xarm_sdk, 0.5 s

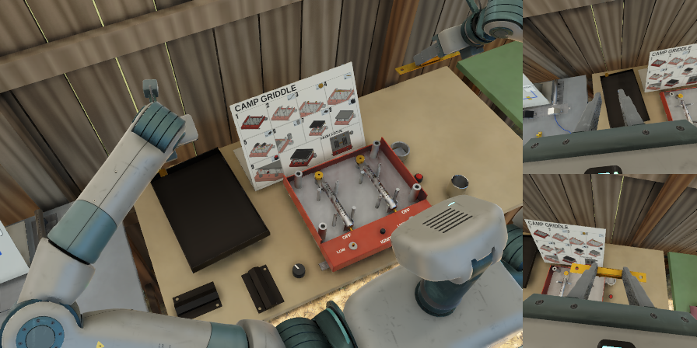R 567 -341 487, 58 0 -82, 0 -100 0, 55. L 566 337 487, 58 1 -82, 1 -100 0, 38. Base. Camera -94 339 1239, 55 -18 -82, -38 -92 -5
right.set_servo_cartesian([566.7, -340.7, 487.5, 180.0, -35.2, 0.0])
right.set_gripper_position(368)
left.set_servo_cartesian([565.8, 337.3, 487.3, -179.8, -35.1, 0.3])
left.set_gripper_position(253)
base.move(0.0, 0.0, 0.0)

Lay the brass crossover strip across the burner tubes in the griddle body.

right.set_servo_cartesian([565.7, -338.1, 488.9, 180.0, -35.1, 0.1])
right.set_gripper_position(344)
left.set_servo_cartesian([565.5, 339.8, 487.1, -179.9, -35.2, 0.3])
base.move(-54.0, 131.5, 0.6)
